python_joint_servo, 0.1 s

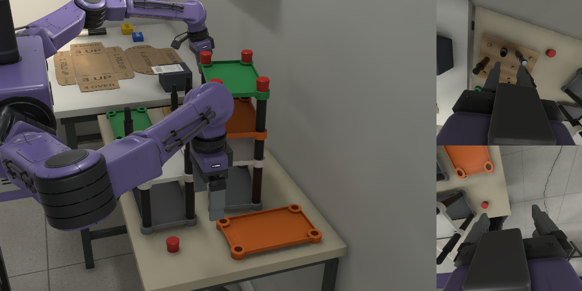R joints 144 74 43 126 70 105 -168, 401 -300 221, 0 0 -100, 0 -100 0, 94. L joints 111 48 50 54 -41 -82 25, 643 483 181, 19 1 -98, 6 -100 0, 38. Torso joints 707. Base. Camera 137 -1114 821, 29 83 -49, 95 -32 1
right.servo_j([2.506, 1.295, 0.753, 2.196, 1.226, 1.839, -2.925])
right.gripper.move(0.094)
left.servo_j([1.942, 0.841, 0.876, 0.943, -0.718, -1.430, 0.445])
left.gripper.move(0.038)
torso.move(0.707)
base.move(0.000, 0.000, 0.000)

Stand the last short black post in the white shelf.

right.servo_j([2.508, 1.297, 0.752, 2.198, 1.225, 1.841, -2.926])
left.servo_j([1.850, 0.780, 0.900, 0.771, -0.680, -1.399, 0.353])
